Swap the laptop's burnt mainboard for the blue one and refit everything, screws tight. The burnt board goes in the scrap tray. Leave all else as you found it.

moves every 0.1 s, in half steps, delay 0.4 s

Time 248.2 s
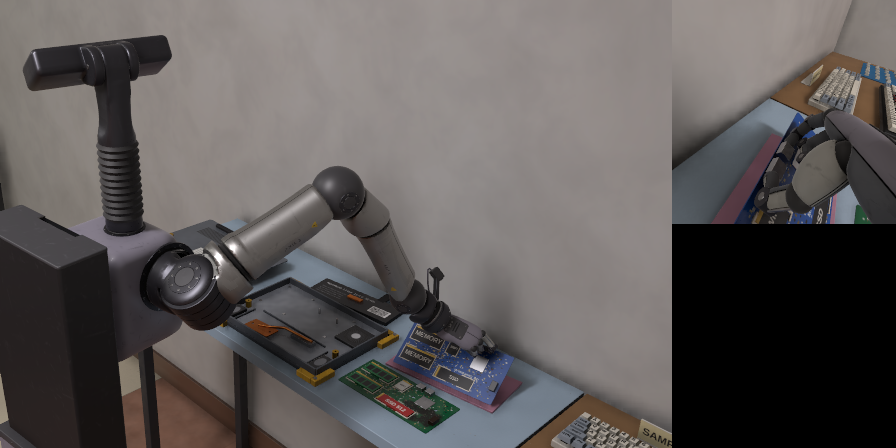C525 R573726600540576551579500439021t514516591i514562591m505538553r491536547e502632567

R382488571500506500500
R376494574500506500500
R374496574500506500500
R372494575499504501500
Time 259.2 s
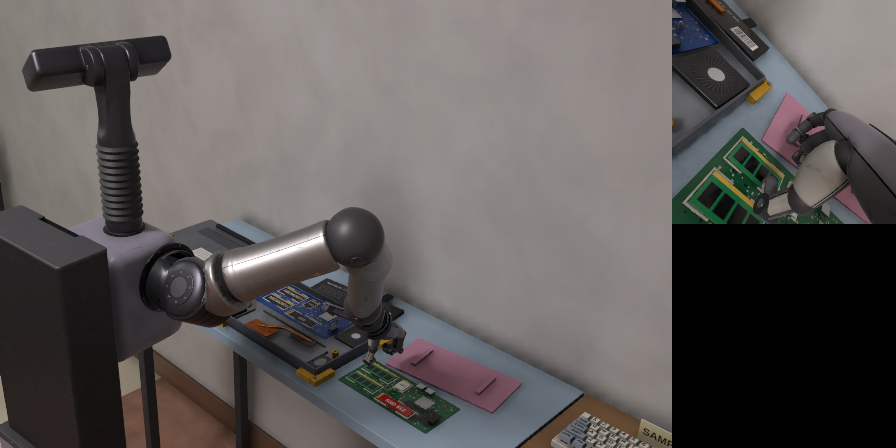C525 R526736599493600507570500571028t513511591i513567592m505536562r492534555e508635531

R500542503t500503499i500497499m499500500
R499538501t501507498i501493498m500500498r500500498
R499530501t500499500i500499500m500501500r500500501
R497522500t500503499i500495499m500500499r500500499
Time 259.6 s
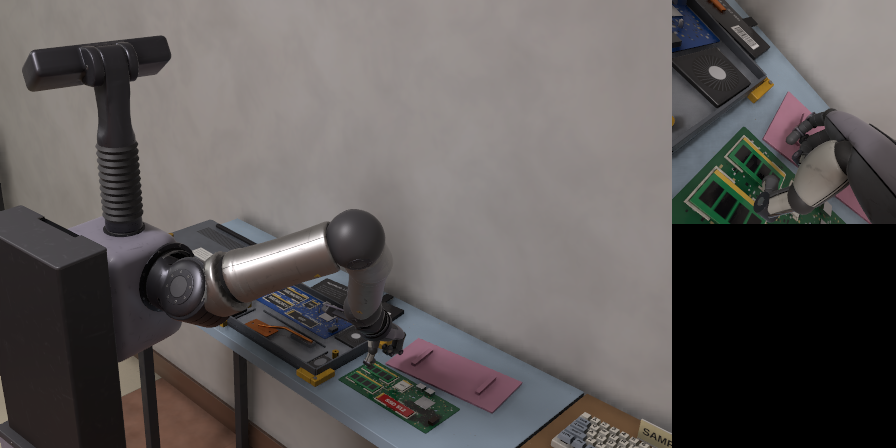C525 R526738599493600507570500571024t513514591i513565591m505536562r492534555e509638531

Rt500498501i500502502m500500501r500500501
Ri500502501
Rm500500501
hold
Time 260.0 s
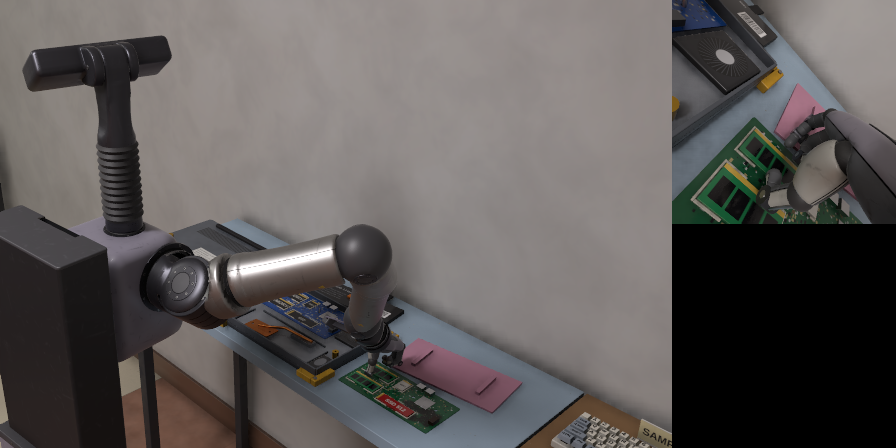C525 R526744599493600507570500571019t514518590i514561590m505537561r492534555e511644531

Rt500499500
hold
hold
hold
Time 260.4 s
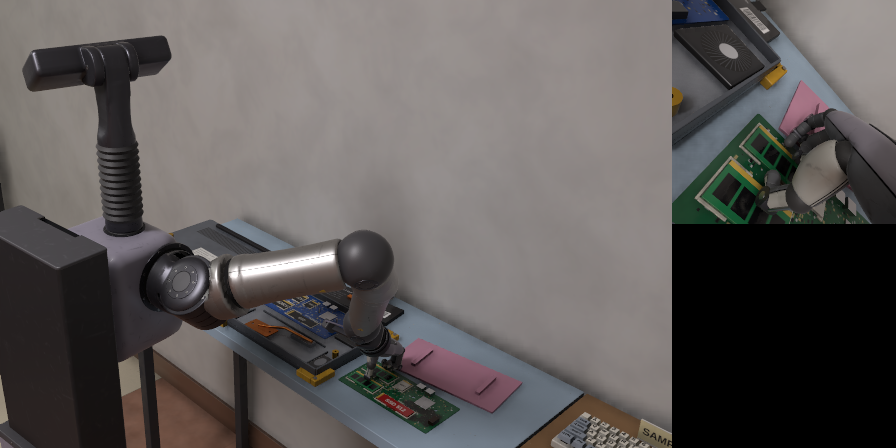C525 R526745599493600507570500571021t514516590i514562591m505537562r492534555e512644531

R497500503
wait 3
Rt501504500i500496500
Rt501505500i500495500
Ri500495500
Ri500495500
Rt499498500i500499500
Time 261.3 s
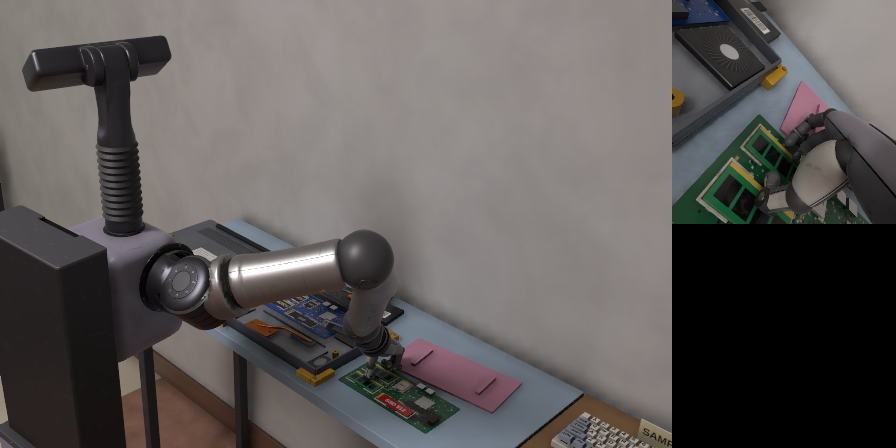C525 R526746600493600507570500571021t513516590i514562591m505537562r492534555e512645532

Rt500501499i501497499m500500498r500500499
Rt500502499i501497498m500500497r500500497
R499496501t500504499i501495498
R499492501m500500497
R499486501r500500498
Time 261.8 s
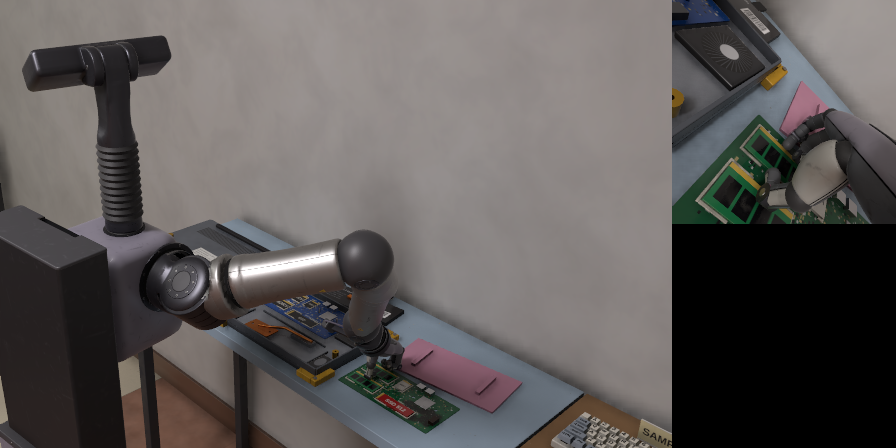C525 R526746600493600507570500571016t514519591i514558592m505537562r492534555e512645532

R500480500m500500497r500500498
R497472500r500500498
R497466500e489474494
R497462500m500500498r500501498
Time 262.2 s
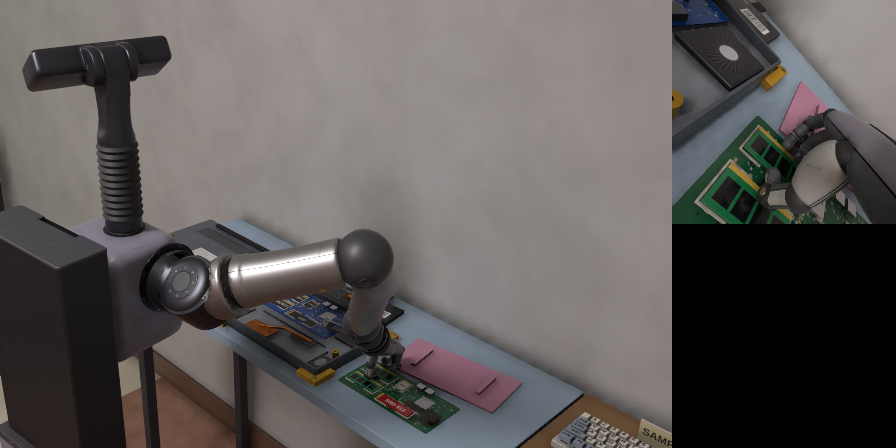C525 R526745600493600507570500571015t514519591i515557591m505537558r492534552e511644532

R499462501
R500466500
R499472501
hold
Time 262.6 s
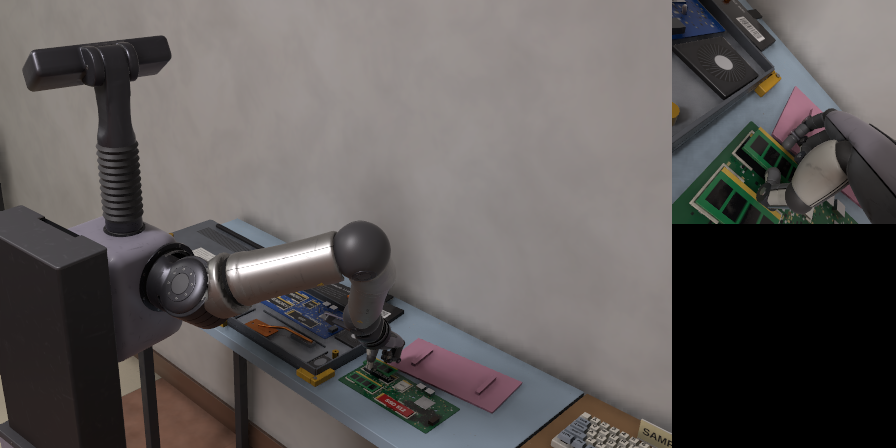C525 R526740600493599507570500571015t514520591i515557591m505537556r492534550e510639531

R499490501
hold
hold
hold
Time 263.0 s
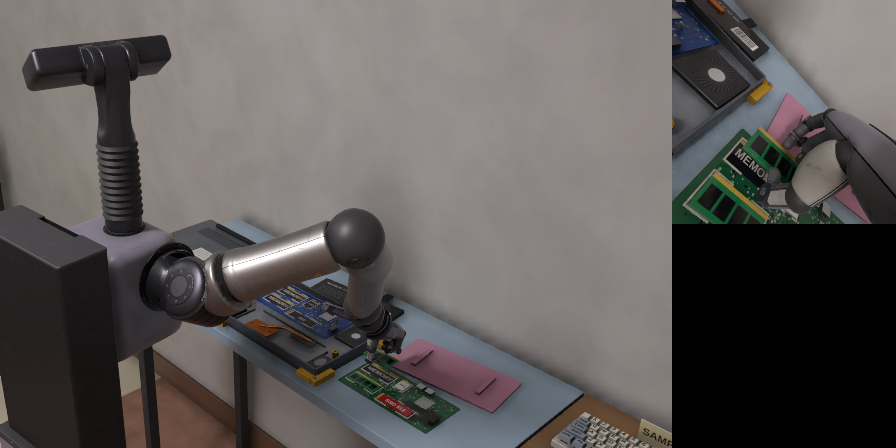C525 R526735600493600507570500571015t514520591i515557591m505537555r492535549e507635531

R483498523
R467498549501500499500
R447498580503500497500
R434496601
R424496614504500496500e504510603
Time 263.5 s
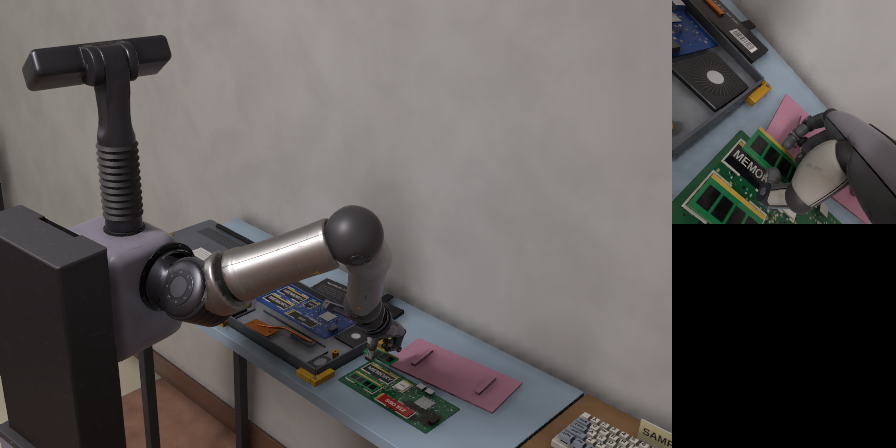C525 R526735600493599507570500571015t514520591i515557591m505537555r492535549e507634532

R417496621504500496500e495510615
R416496622504500496500e484512620
R417496624504500496500e472508623
R416496622e461510623
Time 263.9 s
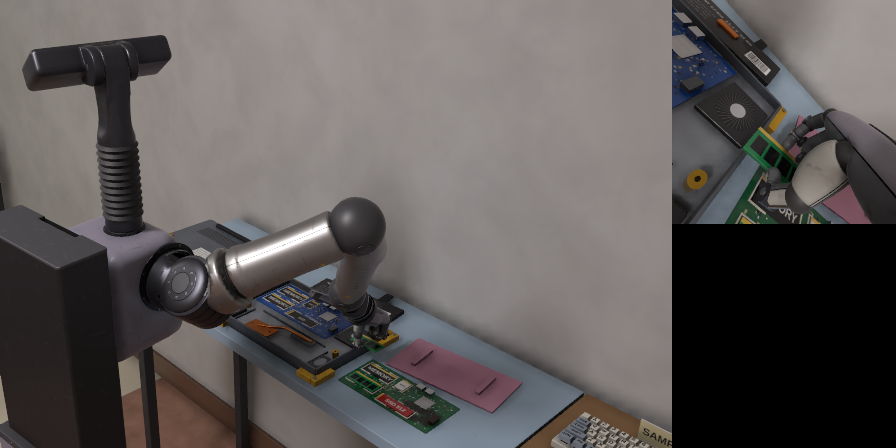C525 R517734615495600508570498571015t514520591i515557591m505537555r492535549e508635545

R416496622506500497500
R416496622
R416496622506500497500
R416496622504500496500
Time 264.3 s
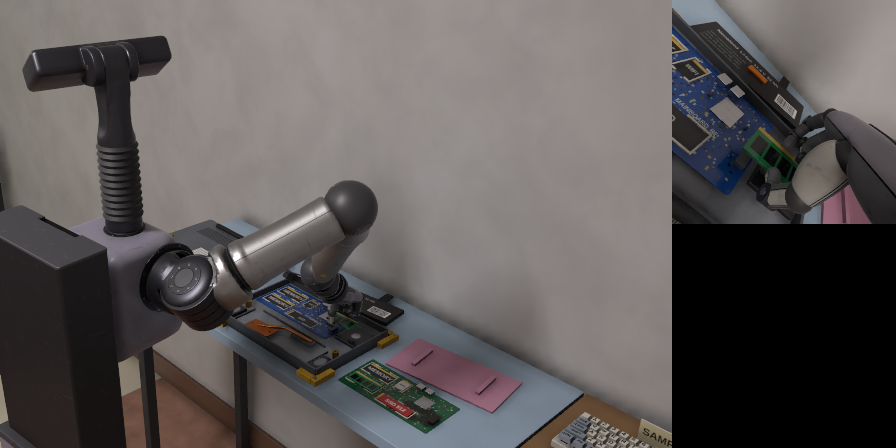C525 R503734635497599510571495571015t514520591i515557591m505537555r492535549e505636566

R417498618504500496500
R429504601
R444516577503500497500
R467532546e477546539
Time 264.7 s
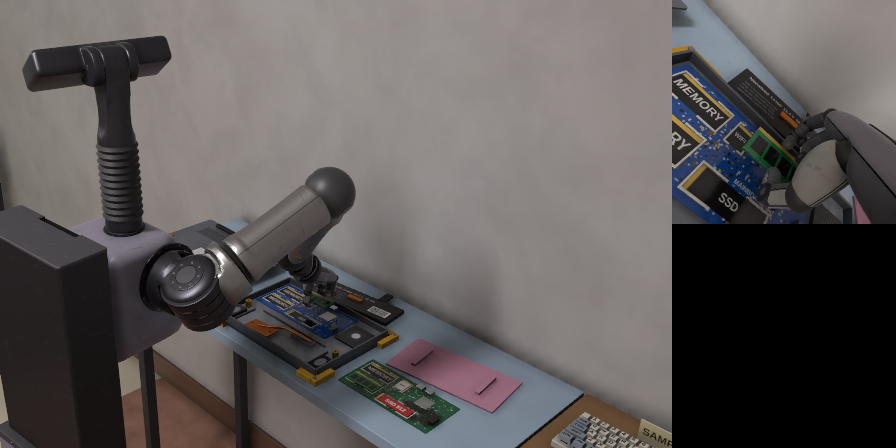C525 R490734656499599512571492570015t514520591i515557591m505537555r492535549e495639584

R484542521e493544524
R496538507e501536513
R499524501e501522507
R499512499e500510503
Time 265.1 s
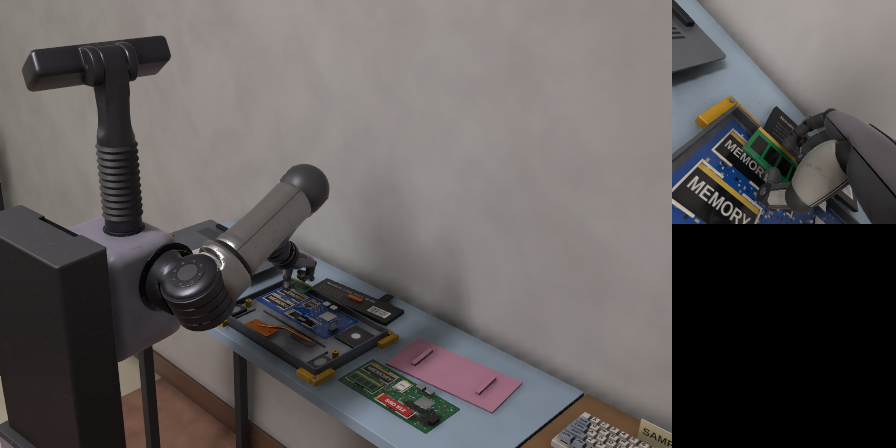C525 R480736670500599513570490570015t514520591i515557591m505537555r492535549e485645596

R499506499t500504498i500496499m500501499r500501499e499502501
R493502499
R490502499
R490502499
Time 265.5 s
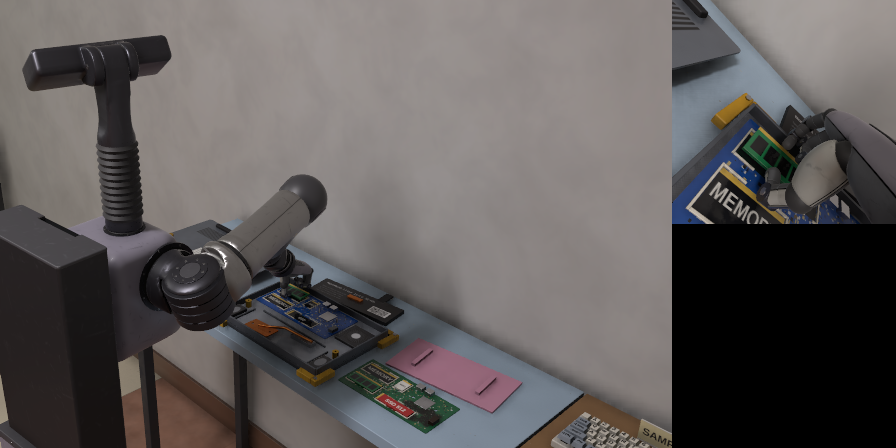C525 R479741671500599514570490570015t514520591i515557591m505537555r492535549e485649598

R493500499
hold
hold
hold
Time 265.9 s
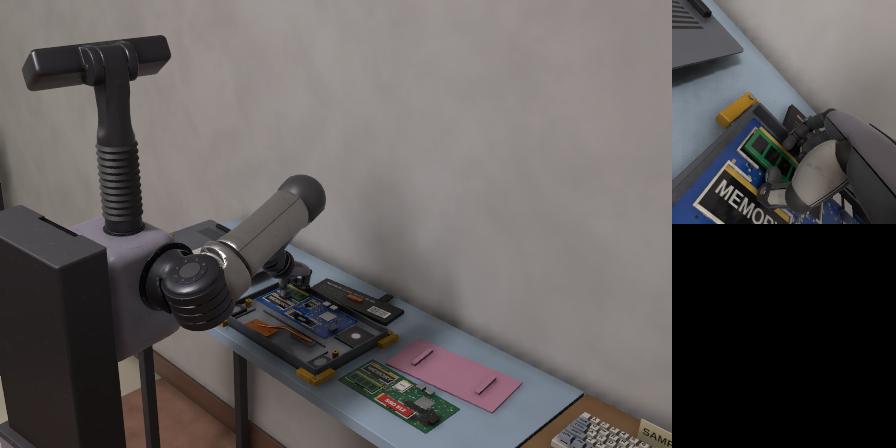C525 R478742671501599514570490570015t514520591i514558592m505538554r492536548e485649598

Rt500502499i500497499
Rt500501500i500499500
Rt500498500i500502500
Rt500497500i500503500
Rt499496500i499505500
Rm500499503r500499503
